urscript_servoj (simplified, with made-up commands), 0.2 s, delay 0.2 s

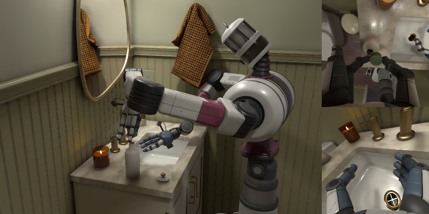R joints 95 28 45 100 -49 32 70, 609 -1 153, 61 72 -34, 67 -69 -27, 89, tips 0 -55 145, 23 53 147, 0 53 147, -23 53 146. L joints 123 48 70 105 -73 -87 154, 512 243 344, 2 2 -100, 18 -98 -1, 24, tips 0 23 144, 23 -84 143, 0 -19 146, -23 -84 143. Torso joints 217. Camera -231 1289 851, 48 -82 -30, -86 -50 0
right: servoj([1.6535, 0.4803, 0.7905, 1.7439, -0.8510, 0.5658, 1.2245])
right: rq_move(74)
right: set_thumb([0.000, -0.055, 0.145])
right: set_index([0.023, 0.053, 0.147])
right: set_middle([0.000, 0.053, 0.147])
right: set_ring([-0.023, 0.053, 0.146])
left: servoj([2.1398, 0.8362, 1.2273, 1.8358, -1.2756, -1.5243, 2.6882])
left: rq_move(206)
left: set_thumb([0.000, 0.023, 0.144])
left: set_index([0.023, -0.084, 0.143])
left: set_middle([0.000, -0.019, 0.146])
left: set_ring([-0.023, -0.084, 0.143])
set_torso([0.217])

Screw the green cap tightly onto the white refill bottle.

right: servoj([1.5528, 0.4725, 0.9278, 1.6746, -1.5004, 0.3975, 1.6265])
right: rq_move(73)
left: servoj([2.1550, 0.8722, 1.1987, 1.8303, -1.2561, -1.5197, 2.8023])
left: rq_move(236)
left: set_thumb([0.000, 0.009, 0.140])
left: set_index([0.023, -0.089, 0.140])
left: set_middle([0.000, 0.003, 0.137])
left: set_ring([-0.023, -0.089, 0.140])
